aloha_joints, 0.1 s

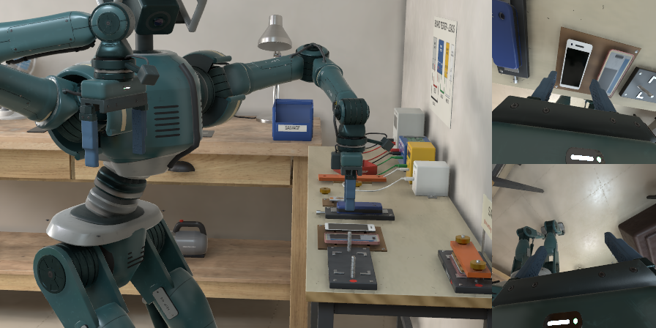R joints 35 115 -9 124 -57 100 -153, 261 -392 1096, 0 0 -100, 0 -100 0, 110. L joints 113 66 -125 119 -88 73 75, 387 298 876, 0 0 -100, 43 -90 0, 64. Torso joints 348. Base. Camera 1087 -1417 1362, -48 85 -21, 87 50 1
[1.978, 1.150, -2.185, 2.071, -1.540, 1.281, 1.306, 0.58, 0.605, 2.006, -0.152, 2.160, -0.992, 1.752, -2.665, 1.00, 0.348, 0.000, 0.000, 0.000]

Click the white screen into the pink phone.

[1.930, 1.138, -2.197, 2.052, -1.579, 1.236, 1.309, 0.57, 0.605, 2.006, -0.152, 2.160, -0.992, 1.752, -2.666, 1.00, 0.348, 0.000, 0.000, 0.000]
